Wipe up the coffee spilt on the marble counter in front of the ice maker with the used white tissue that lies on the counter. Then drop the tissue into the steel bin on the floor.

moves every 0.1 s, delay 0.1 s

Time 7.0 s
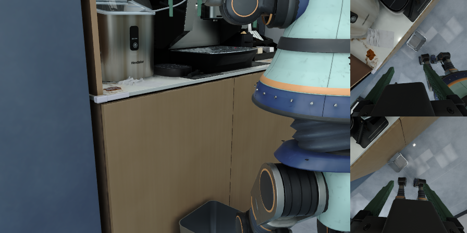C517 R580508550500600500600500498080e647460526 L507497531499600500600501499080e478450467

hold
L499500500
L496501500501498500500
L490503500501494501500
L483505500502491501500
L477507500503488501500
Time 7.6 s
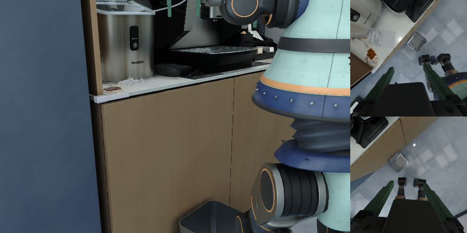C517 R580508550500600500600500498080e647460526 L504498531499600500600501503080e477451466

L471511500503485502500e492512488
L467514499503482503500
L466518499503480502500
L466522499504479502500
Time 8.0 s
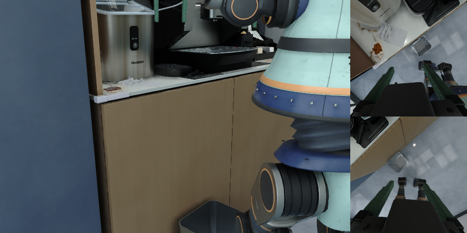C517 R580508550500600500600500498080e647460526 L492502531496600505597503526080e474457461

L467525499504479502500e489527491
L470528500503479502500e490528494
L473532502502480503500e491530499
L478534505502481504500e492530502
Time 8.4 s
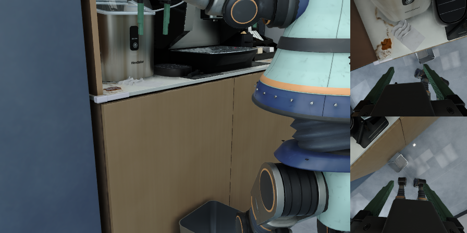C517 R580508550500600500600500498080e647460526 L478513530492599508583503555080e469469457

L484533509503483504500e493530507
L489531512504485504500e494531509
L494529515504486505500e496528514
L498526519504488505500e497523517
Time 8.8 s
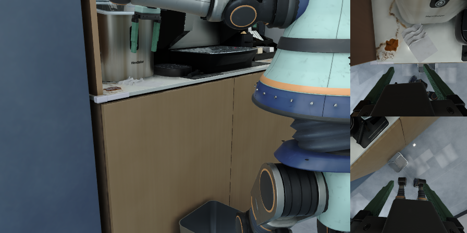C517 R580508550500600500600500498080e647460526 L470528534484598509566503575080e466482460

L501522520504490506500e499520519
L503517521505492506500e501517519
Re500500500 L505513521505494506500e502513519
L505508520505496506500e502510517
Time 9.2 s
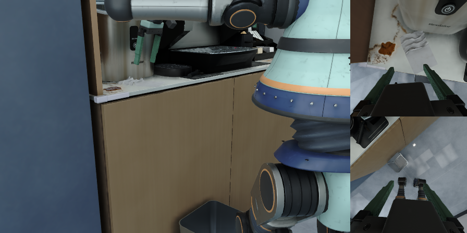C517 R580508550500600500600500498080e647460526 L470537542474596512552503585080e465492468

L506504520506496506500e501507516
L506504516505497505500e501503514
L504501512504498504500
L503500508503499503500
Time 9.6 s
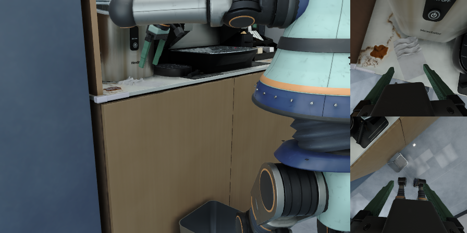C517 R580508550500600500600500498080e647460526 L472540551465592517547501588080e466495475

L502500505
hold
hold
L499501500500500500460
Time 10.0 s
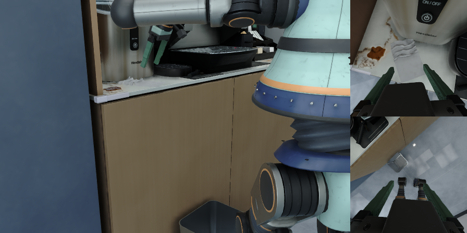C517 R580508550500600500600500498080e647460526 L473540553463591519546500589080e467495477

L496508500500500500460
L491516501500499500460
L487523503500499500460
L485526504500499500466
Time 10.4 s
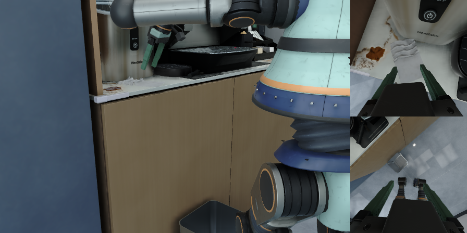C517 R580508550500600500600500498080e647460526 L471544553462591519545500589058e467496476

L488522503
L493516501
L497512500
L499511500
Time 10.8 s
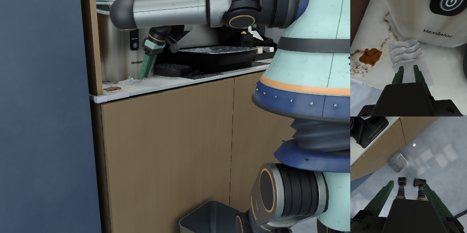C517 R580508550500600500600500498080e647460526 L466553554462591519545500589024e466497476

L500510501
L500509501
L500506500
hold
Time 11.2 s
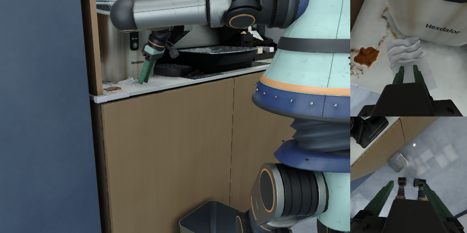C517 R580508550500600500600500498080e647460526 L465557555462590519545500590024e467497476

hold
L500503499499500499490
L500502500499500499490
L500502500500500500490
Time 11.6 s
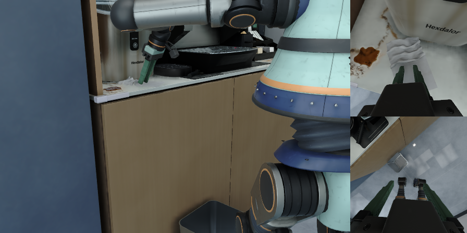C517 R580508550500600500600500498080e647460526 L465557555462591519545500590023e467497476

L500502500500500500493
L500502499500500500493
hold
L501502499500500499495
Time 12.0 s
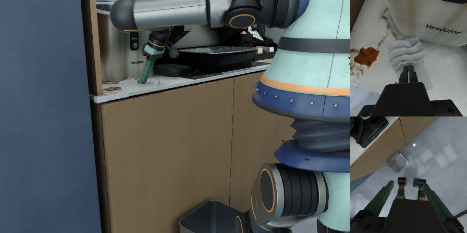C517 R580508550500600500600500498080e647460526 L465557555462590519544500590003e467497476

hold
L500502500499500500500
hold
hold
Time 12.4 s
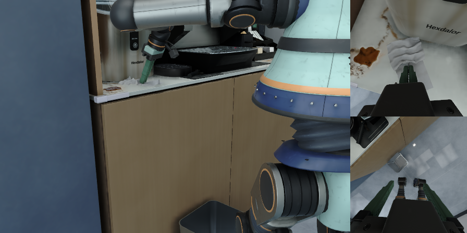C517 R580508550500600500600500498080e647460526 L465557555462590519544500590002e467497476

L491501494500496499509
L481500488500493499500
L473499484500490500500
L468499481500488500500
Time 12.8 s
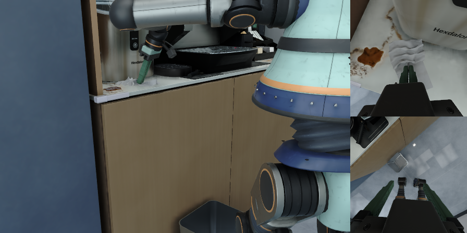C517 R580508550500600500600500498080e647460526 L462557552462591517540500592002e466496474

L468499481500491500500
L471498481
L473499482
L476500484
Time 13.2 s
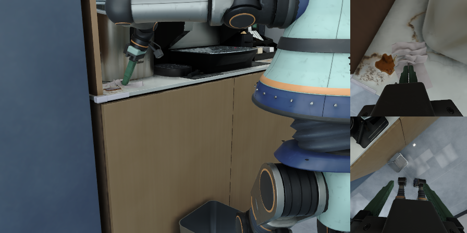C517 R580508550500600500600500498080e647460526 L448556544460591512528500596002e465492466

L483500488
L489500491
L492500493
L492500494
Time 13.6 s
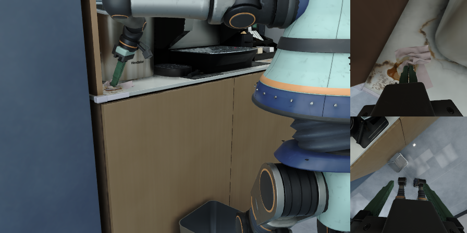C517 R580508550500600500600500498080e647460526 L440556538459591512529500596002e465488461

L493500493
L494500493
L495500493
L495501493499499500500e500500495
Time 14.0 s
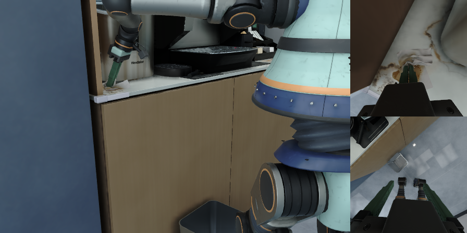C517 R580508550500600500600500498080e647460526 L437556535460591513529499596002e465487458

L497501494e500502496
L498500496500500500500
L499500496
L499500496
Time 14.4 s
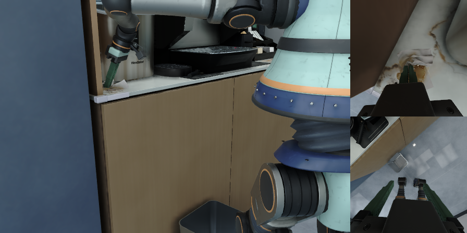C517 R580508550500600500600500498080e647460526 L436556533459591512528500596002e465487456

L500500496
L500500496
L500500496
L500500496
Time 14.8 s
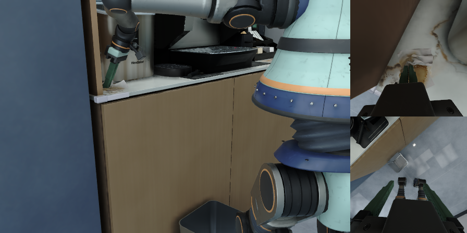C517 R580508550500600500600500498080e647460526 L436556531459591512528500596002e466486455

L501500496
L502500496
L502500496
L502500497
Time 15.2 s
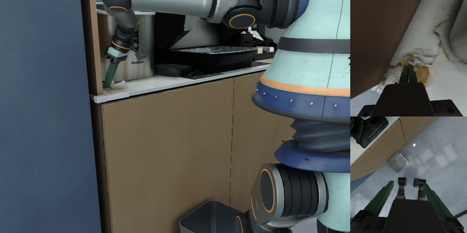C517 R580508550500600500600500498080e647460526 L436556529459591512528500596002e466485453

L502500497
L503500497
L503500498
L503500498
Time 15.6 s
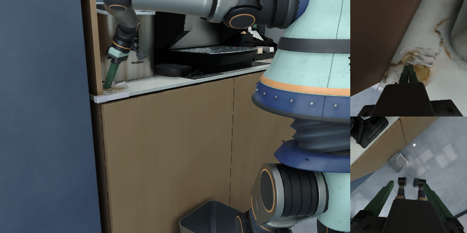C517 R580508550500600500600500498080e647460526 L437556528459591512528500596002e466484452

L503500498
L503500498
L503500498
L503500498
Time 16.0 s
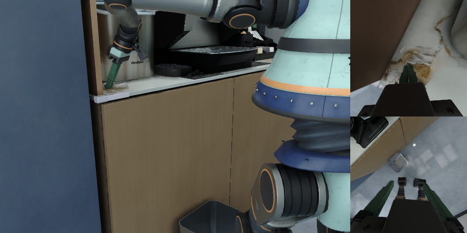C517 R580508550500600500600500498080e647460526 L438556527459591512528500596002e466483452

L503500498
L503500498
L503500498
L503500498
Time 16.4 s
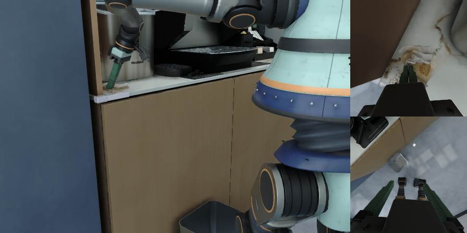C517 R580508550500600500600500498080e647460526 L440556526459591512528500596002e466483451

hold
hold
hold
L502500500
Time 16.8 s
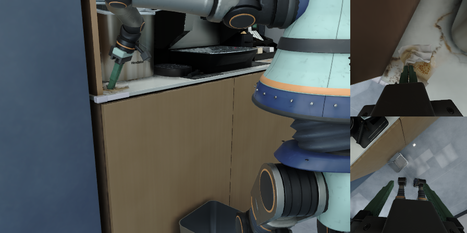C517 R580508550500600500600500498080e647460526 L440556526459591512528500596002e466483450

L503500499
L504500499
L504500499
L504500499
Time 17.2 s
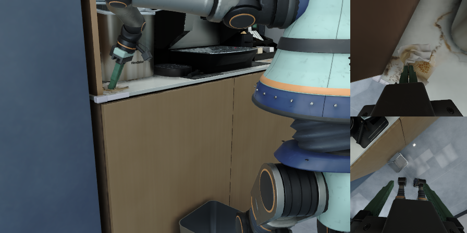C517 R580508550500600500600500498080e647460526 L442556526459591512528500596002e467482450

L503500498
L504500498
L504500499
L504500499
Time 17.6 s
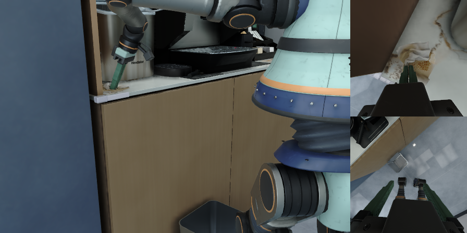C517 R580508550500600500600500498080e647460526 L443556525459591512528500596002e467482450

L504500499
L504500499
L504500500
L504500500
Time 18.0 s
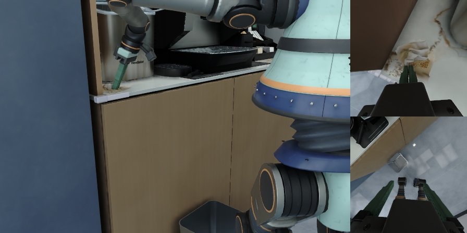C517 R580508550500600500600500498080e647460526 L445556524459591512528500596002e467482449

L504500500
L504500500
L504500500
L504500500
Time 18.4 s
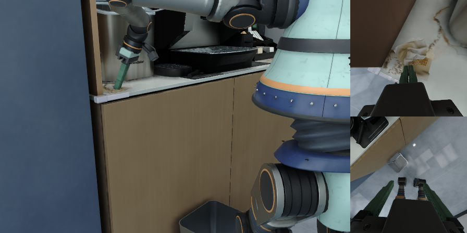C517 R580508550500600500600500498080e647460526 L446556524459591512528500596002e467482449

L504500500
L504500500
L504500501
L504500501
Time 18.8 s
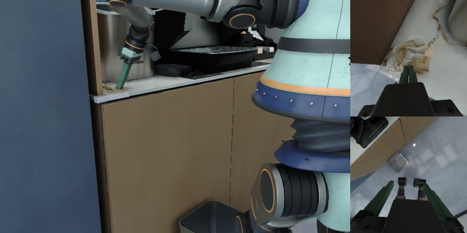C517 R580508550500600500600500498080e647460526 L448556524459591512528500596002e467482449

L503500501
L503500501
L504500501
L504500501
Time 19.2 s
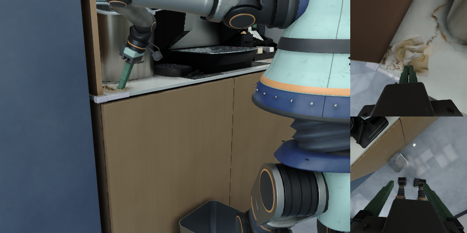C517 R580508550500600500600500498080e647460526 L450556525459591512528500596002e467482450

L504500502
L503500502
L503500502
L503500502
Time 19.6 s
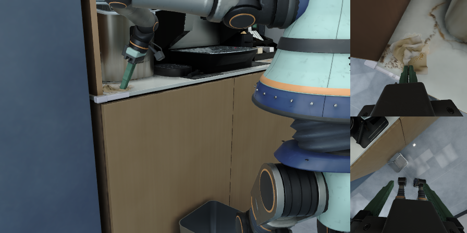C517 R580508550500600500600500498080e647460526 L451556526459591512528500596002e466483451

L503500502
L504500502
L504500502
L503500502
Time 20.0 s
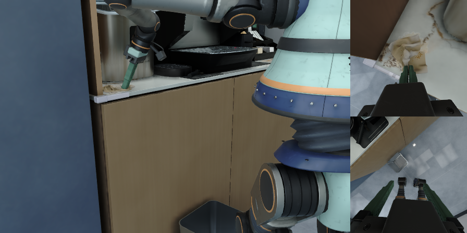C517 R580508550500600500600500498080e647460526 L453556527459591512528500596002e466483452

L503500502
L503500502
L503500503
L502500503
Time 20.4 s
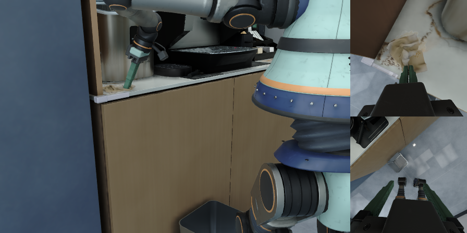C517 R580508550500600500600500498080e647460526 L454556527459591512528500596002e466484453

L502500503
L503500503
L503500503
L502500503
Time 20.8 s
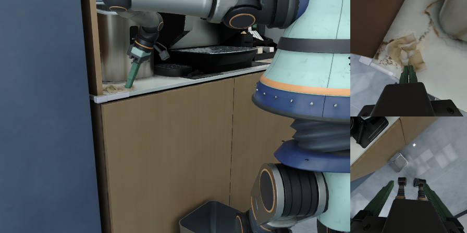C517 R580508550500600500600500498080e647460526 L455556529459591512528500596002e466485454

L501500503
L502500504
L502500504
L502500503
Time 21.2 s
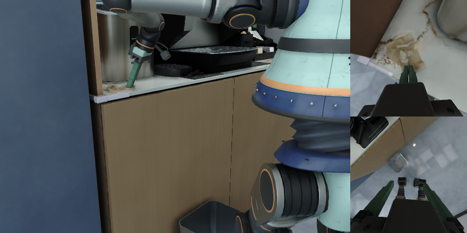C517 R580508550500600500600500498080e647460526 L456556530459591512528500596002e465486456

L502500503
hold
hold
hold
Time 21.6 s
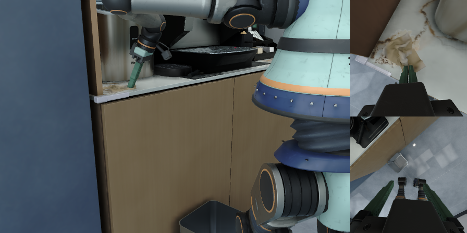C517 R580508550500600500600500498080e647460526 L457556531459591512528500596002e465486457

L501500502
L501500504
L501499506
L501499506
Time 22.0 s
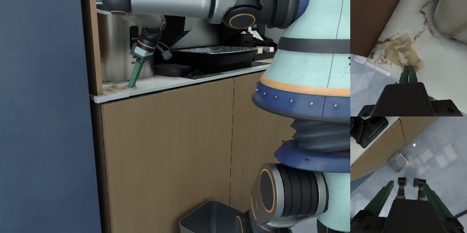C517 R580508550500600500600500498080e647460526 L457556532459591512528500596002e465487458

L501500505
L501500505
L500500506
L500500506
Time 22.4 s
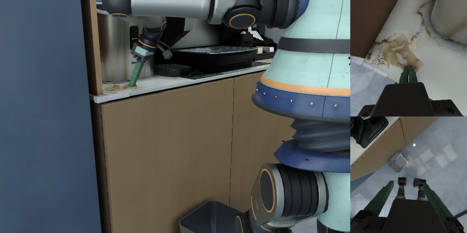C517 R580508550500600500600500498080e647460526 L458556535459591512528500596002e465488460

L499500505
L499500505
L499500506
L499500506
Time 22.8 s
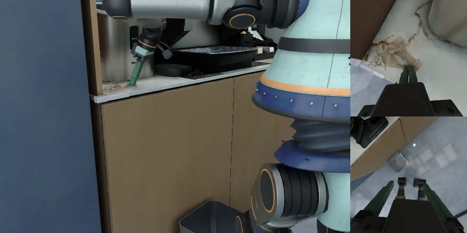C517 R580508550500600500600500498080e647460526 L457556537459591512528500596002e465490462

L498500505
L498500505
L498500505
L498500505
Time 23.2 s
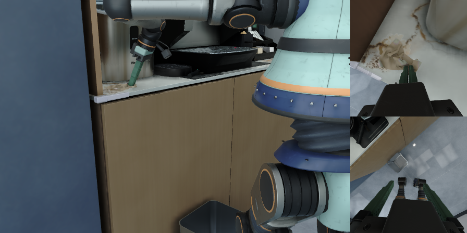C517 R580508550500600500600500498080e647460526 L457556539459591512528500596002e465491464

L498500505
L498500505
L497499505
L497499504
